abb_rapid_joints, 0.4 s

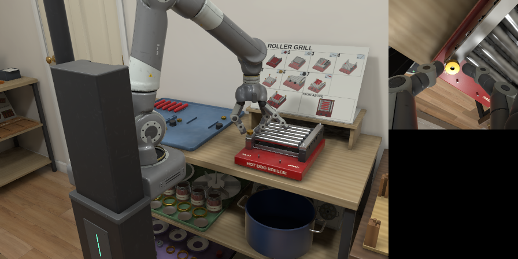R joints 20 7 -4 122 -16 61 10, 443 -165 124, 0 0 -100, 64 -77 0, 30, tips 0 -28 176, 30 124 157, 0 25 178, -30 124 157. Torso joints 696. Base. Camera -592 -725 620, 72 58 -39, 61 -79 -5
MoveAbsJ [19.7,6.5,-3.7,121.6,-15.9,60.6,10.1], vmax, fine, tool0;
g_MoveTo 29.7;
Set_thumb [0.0,-27.8,175.8];
Set_index [30.3,124.4,157.3];
Set_middle [0.0,25.1,177.9];
Set_ring [-30.3,124.3,157.2];
Set_torso [696.4];
Set_base [0.0,0.0,0.0];

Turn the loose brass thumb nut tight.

MoveAbsJ [27.8,6.7,4.8,121.3,-17.0,61.2,-33.6], vmax, fine, tool0;
g_MoveTo 29.9;
Set_thumb [0.0,-27.1,175.6];
Set_index [30.3,125.8,155.7];
Set_middle [0.0,24.6,177.8];
Set_ring [-30.3,124.1,157.5];
